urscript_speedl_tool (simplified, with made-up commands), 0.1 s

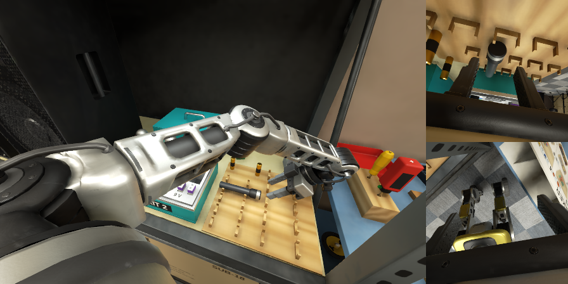R 276 175 -17, 0 100 0, 73 0 -68, 110. L 197 442 354, -60 77 22, -34 0 -94, 51. Base. Head 43 35. Camera 1341, 0 58 81, 100 0 0

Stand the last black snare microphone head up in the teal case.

right: speedl(in_tool([0.000, 0.000, 0.000, 0.00, 0.00, 0.00]), a=5)
right: rq_move(0)
left: speedl(in_tool([0.004, -0.004, 0.119, 0.00, 0.00, 0.00]), a=5)
left: rq_move(136)
set_base([0.000, 0.000, 0.00])
set_head([0.00, 0.00])
